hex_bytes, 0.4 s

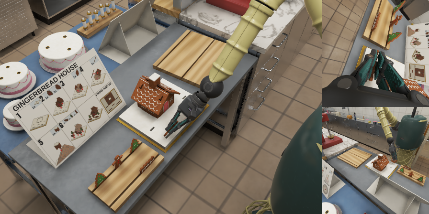R 32 987 742, -63 74 -25, -71 -41 57, 7. Camera 1082, -1 76 65, 100 1 0

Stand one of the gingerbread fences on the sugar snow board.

78F7CA845800800800ED1
